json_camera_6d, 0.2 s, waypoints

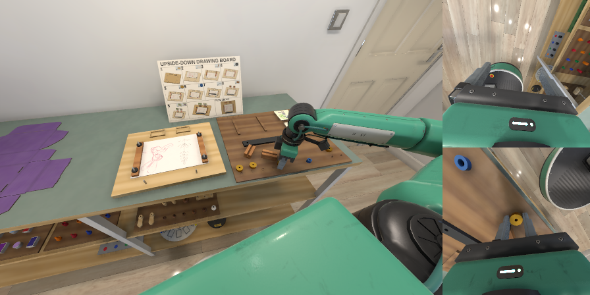R 236 60 583, 0 70 71, -36 67 -66, 29. L -612 437 189, 1 69 72, -21 -70 68, 110. Base. Head -23 46. Camera 485, 0 -70 -72
{"right": {"position": [0.236, 0.060, 0.583], "rotation": [0.935, 0.252, -0.251, -0.355, 0.665, -0.657], "gripper": 0.029}, "left": {"position": [-0.612, 0.437, 0.189], "rotation": [-0.977, 0.160, -0.139, -0.212, -0.701, 0.680], "gripper": 0.110}, "base": [0.000, 0.000, 0.000], "head": [-0.404, 0.797]}

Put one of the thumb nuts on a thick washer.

{"right": {"position": [0.236, 0.060, 0.582], "rotation": [0.935, 0.253, -0.250, -0.355, 0.666, -0.656], "gripper": 0.000}, "left": {"position": [-0.612, 0.437, 0.189], "rotation": [-0.977, 0.160, -0.140, -0.212, -0.701, 0.681], "gripper": 0.110}, "base": [0.000, 0.000, 0.000], "head": [-0.403, 0.797]}
